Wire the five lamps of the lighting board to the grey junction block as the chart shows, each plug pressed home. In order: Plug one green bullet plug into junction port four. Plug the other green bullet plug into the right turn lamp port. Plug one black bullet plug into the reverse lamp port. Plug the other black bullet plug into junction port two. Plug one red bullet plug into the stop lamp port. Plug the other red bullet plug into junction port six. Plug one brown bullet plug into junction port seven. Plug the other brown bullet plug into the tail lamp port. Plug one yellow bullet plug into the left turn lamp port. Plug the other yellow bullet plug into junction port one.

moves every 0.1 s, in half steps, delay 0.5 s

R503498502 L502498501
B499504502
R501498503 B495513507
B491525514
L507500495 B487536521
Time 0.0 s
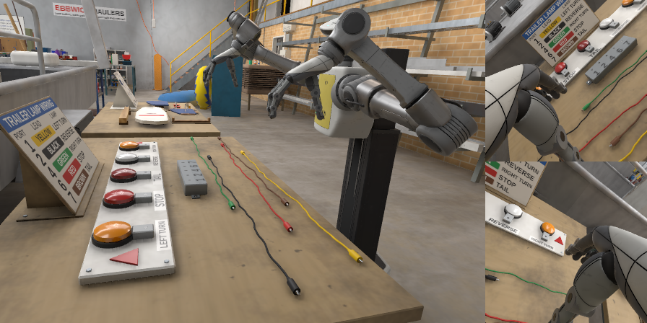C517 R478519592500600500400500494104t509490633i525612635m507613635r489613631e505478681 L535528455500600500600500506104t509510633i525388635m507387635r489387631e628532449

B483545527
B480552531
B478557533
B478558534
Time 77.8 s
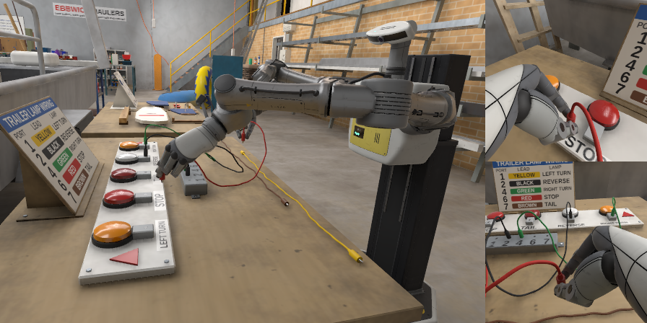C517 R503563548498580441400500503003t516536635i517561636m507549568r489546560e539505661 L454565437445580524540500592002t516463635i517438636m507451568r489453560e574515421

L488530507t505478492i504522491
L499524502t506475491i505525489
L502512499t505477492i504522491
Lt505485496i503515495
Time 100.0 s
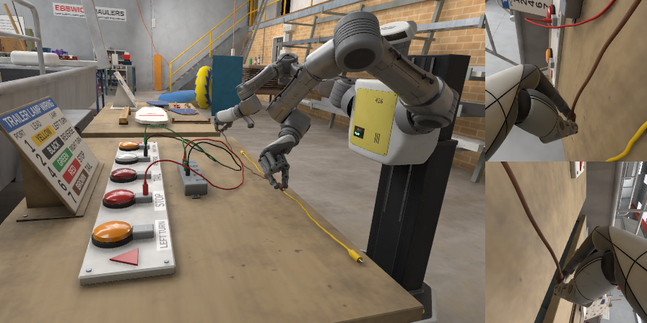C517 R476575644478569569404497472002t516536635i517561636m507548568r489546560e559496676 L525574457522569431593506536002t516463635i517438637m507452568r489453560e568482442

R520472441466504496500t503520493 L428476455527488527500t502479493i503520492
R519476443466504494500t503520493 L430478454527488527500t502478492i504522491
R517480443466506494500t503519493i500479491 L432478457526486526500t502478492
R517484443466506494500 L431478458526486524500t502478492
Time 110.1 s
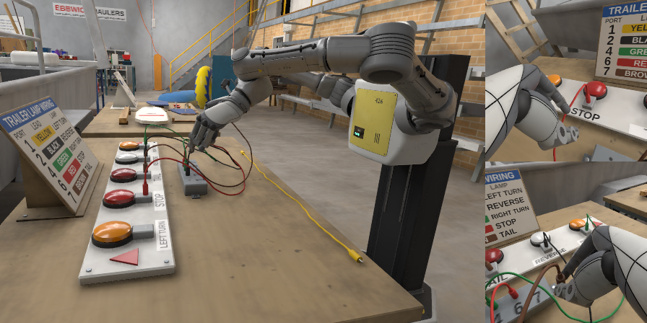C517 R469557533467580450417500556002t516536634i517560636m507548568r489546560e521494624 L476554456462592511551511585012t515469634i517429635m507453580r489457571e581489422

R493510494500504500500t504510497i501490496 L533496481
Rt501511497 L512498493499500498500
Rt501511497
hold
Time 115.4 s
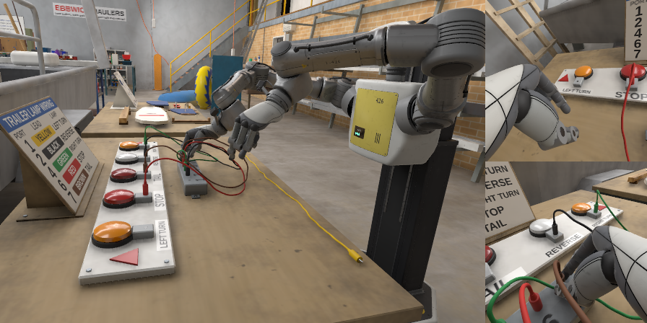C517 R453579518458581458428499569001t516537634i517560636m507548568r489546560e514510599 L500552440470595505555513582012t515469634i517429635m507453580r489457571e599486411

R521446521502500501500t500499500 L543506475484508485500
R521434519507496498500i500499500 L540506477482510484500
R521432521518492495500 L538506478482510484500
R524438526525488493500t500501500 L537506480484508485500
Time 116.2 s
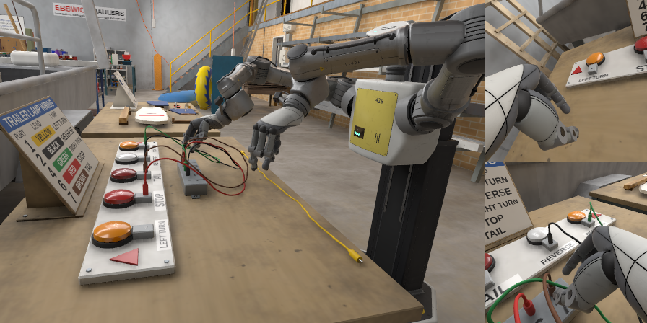C517 R457567523460583461427496568013t515530634i516571635m506547580r489543571e516499605 L515555429486598488567519572012t515469634i517429635m507453580r489457571e609483407

R534500541532484491500 L533506481484508485500
R534502539531484493500 L535506481484508485500
R535502538531484493500 L534506483484508485500
R532502539534486491500 L532506483482510484500
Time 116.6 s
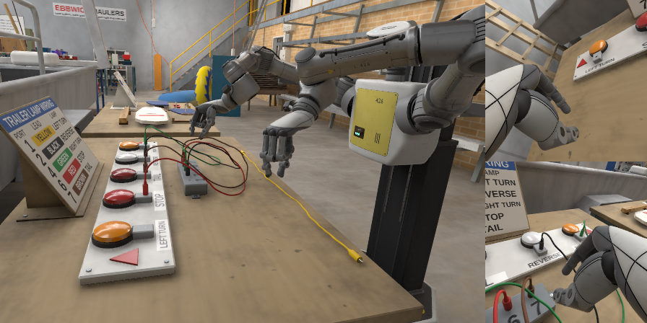C517 R465559531468592477419486557012t515530634i517571635m506547580r489543571e519491610 L523557424496597476574519565012t515469634i517429635m507453580r489457571e613483406

R531502536532486491500 L532506483482510484500
R531504534532484491500 L532508483483508487500e506494500
R533502535532484491500 L533508481483508487500
R533504537531484493500 L535508481484508485500
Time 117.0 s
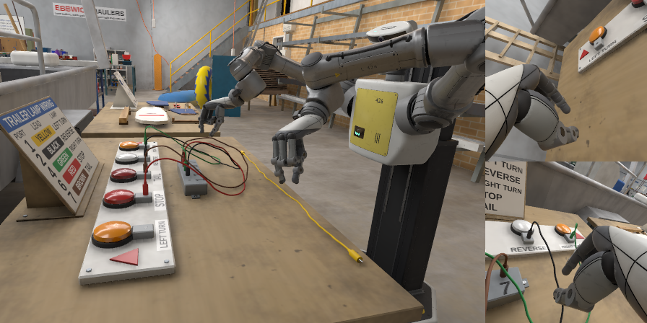C517 R472559540475597496412479542012t515530634i517571635m506547580r489543571e521487613 L530559419504593464580518557012t515469634i517429635m507453580r489457571e616482405

R531504534531484493500 L535510481484510485500
R531504534532486491500 L535512481482510484500
R533506535532486491500 L535516479482508484500
R533506537531484493500 L535518479484508485500
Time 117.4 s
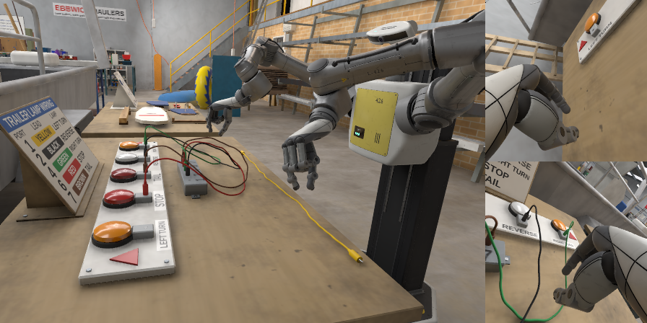C517 R479560549481597517406477526012t515530634i517571635m506547580r489543571e523483614 L537561414511587452586516549012t515469634i517429635m507453580r489457571e618482404

R533508537531484493500 L537522480484510485500
R534510539532486491500 L539524480483508487500
R536514540532486491500 L537532480483508487500
R536520540531484493500 L535538479484508485500
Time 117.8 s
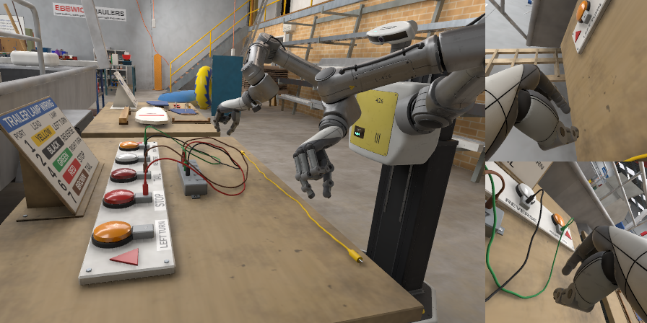C517 R486561557483591537403478509012t515530634i517571635m506547580r489543571e524480614 L545563408517578440591512541012t515469634i517429635m507453580r489457571e621482403

R538526541531484493500 L533536481485508487500
R538532541531486493500 L530532484488506490500
R538542541531486493500 L525526487
R536548540529486492500 L519520491
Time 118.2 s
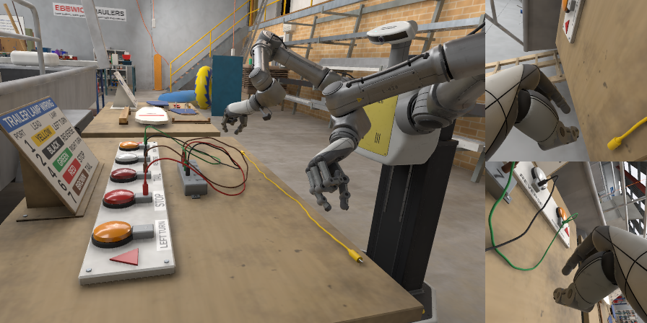C517 R493563566483581556402484493012t515530634i517571635m506547580r489543571e525479613 L553568403521568430594506534012t515469634i517429635m507453580r489457571e623485402

R529546536519490493500 L512510495
R524536530509496497500
R514518517
R507506506
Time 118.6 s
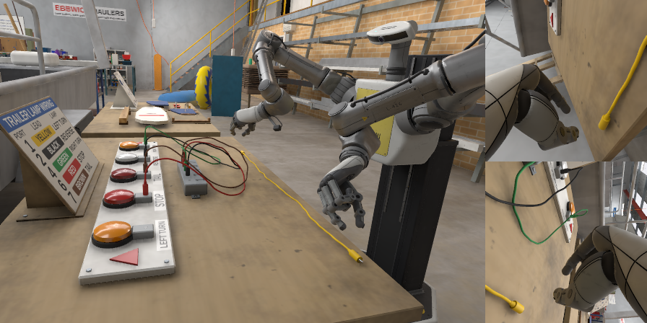C517 R501569575479567571403492478012t515530634i517571635m506547580r489543571e524481609 L560576398522559422596501528012t515469634i517429635m507453580r489457571e623488400

hold
hold
L501498502
hold
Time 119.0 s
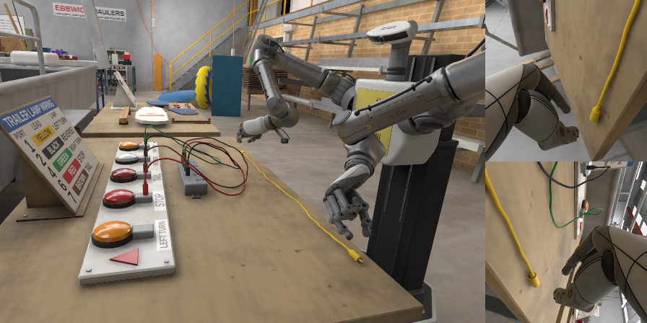C517 R507577582476558578404499471012t515530634i517571635m506547580r489543571e521485607 L562578397522559422596501528012t515469634i517429635m507453580r489457571e624489400

hold
R501500504
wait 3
R494514505t500498500i500502500 L500514500t500502500i500499500
R489528509 L499528498e470510503
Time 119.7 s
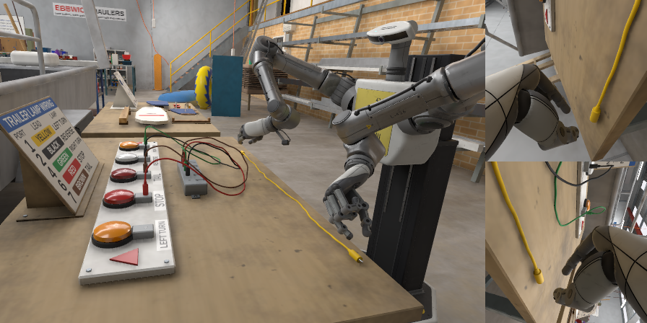C517 R507578582477558578404499472012t515530634i517571635m506547580r489543571e521485607 L562578397522559422596501529012t515469634i517429635m507453580r489457571e624489400

R488536511500498500500 L497536497
R493538508 L498536501
R498534506 L501532502500498500500
R501528502 L502526501
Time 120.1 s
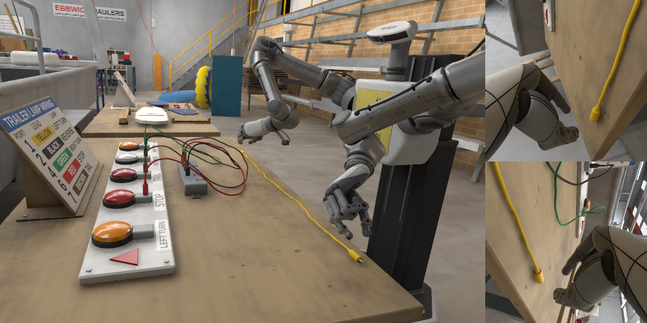C517 R506579583477558578404499472013t515530634i517571635m506547580r489543571e521486607 L562579397522559423596501529013t515470634i517429635m507453580r489457571e623489400

R501516502 L501514502
hold
hold
R502498501
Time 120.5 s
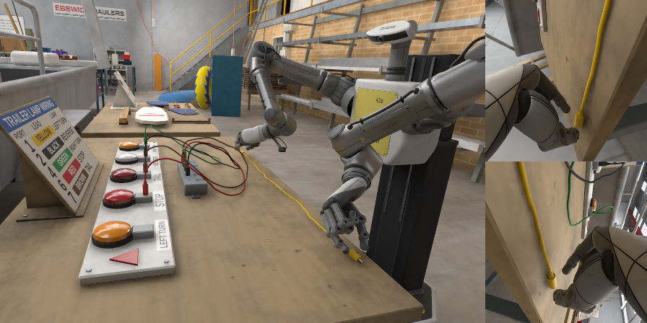C517 R504587584476558578404499471015t515529634i517573635m506547580r489543571e518492606 L561587396523559423596501529015t515471634i517428635m507453580r489457571e616493400

hold
hold
Rt500503500i499498500 Lt501496500i500503500
R501500502t501505500i500497500 Lt501495500i500504500
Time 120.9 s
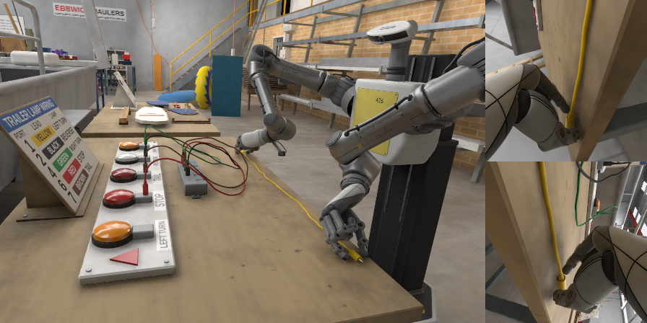C517 R505589584476558578404499471015t515528634i517573635m506547580r489543571e518494605 L561589396523559423596501529015t515471634i516428635m507453580r489457571e615494400

Ri500497500 Lt501495500i500505500
Rt501504500i500496500 Lt501495500i501505500
R502500501t501503500 Lt501495500i501505500
Rt501503500i500496500 Lt501495500i501505500
Rt500504500i500496500 L502500501t501495500i501506500
Ri500496500 Lt501494500i501507500
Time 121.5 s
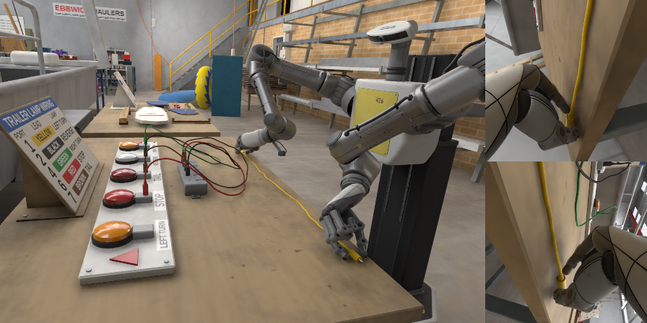C517 R505589585476558578404499471010t516532634i517571635m506547580r489543571e518494605 L561589396523559423596501529011t515469634i516430635m507453580r489457571e615494400

Rt501505500i501495500 Lt501494499i501508499
R499502502t501506500i501495500 Lt501493498i501509497m500500499
Rt501504500i500500499 Lt501486495i502515494m500500497r500500497
Rt501508497i501493497 Lt502479492i503520491m500500496
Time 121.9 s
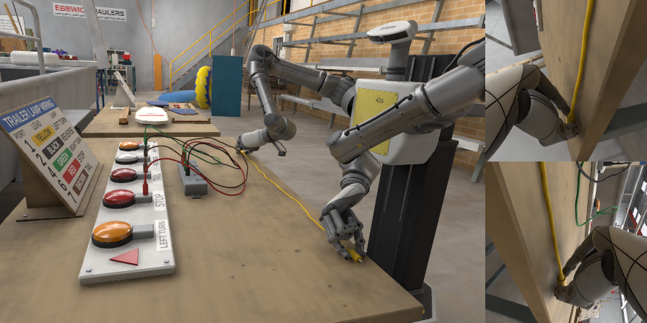C517 R505589584476558578404499471006t516535634i517567635m506547580r489543571e518494605 L561589396523559423596501529004t516464635i517435636m507453580r489457571e615494400

Rt502515494i502487495m500500497r500500497 Lt502479492i503519492r500500497
Rt502521492i503482494 Lt502479493m500500497r500500497
R499500502t502521492i503484494m500500496r500500497 L500498500t502479493m500500497r500500497
R500488500t502520493m500500497r500500497 L500484500t502479493m500500497r500500497
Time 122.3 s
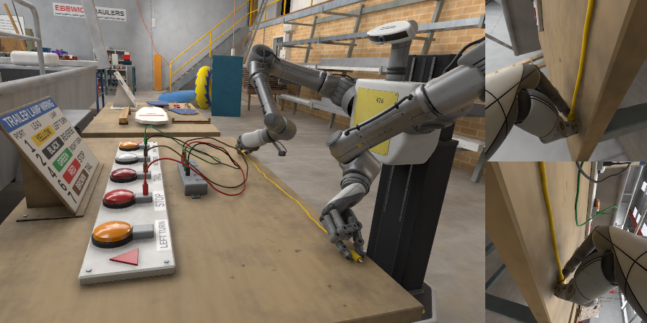C517 R505589584476558578404499471003t516536635i517563636m506547580r489543571e518494605 L561589396523559423596501529002t516463635i517437637m507453580r489457571e615494400

R502472501498500501500t502520493m500500497r500500497 L500466500t502479493m500500497r500499497
R502452501492502500500t501516495i501486495m500500497r500501497 L496442501507496506500t501485495i502514495m500500497r500499497
R502440499484502497500t501510497i500492497m500500497r500501497 L483428501514492515500t501490497i502509497m500500497r500499497
R504436487476504497500t501509498i501493498m500500497r500501497 L461430499520490518500t501490497m500500497r500499498
